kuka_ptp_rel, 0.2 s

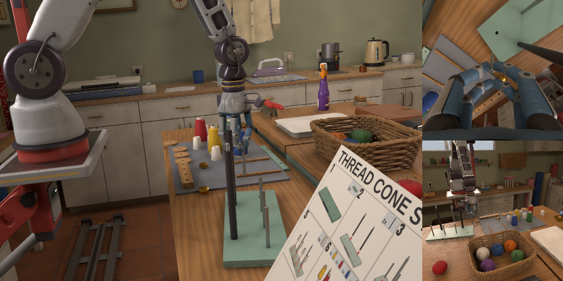R joints -8 34 122 0 24 142, 673 62 152, 0 0 -100, -70 -71 0, 3, tips 18 -11 146, 18 9 146, -18 6 146, -18 -6 145. Torso joints 523. Base. Camera 486 -947 458, 11 96 -27, 99 -14 -8

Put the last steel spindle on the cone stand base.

PTP_REL {A1 3.22, A2 3.15, A3 -2.33, A4 0.40, A5 -0.94, A6 -0.71}
GRIP(0.0)
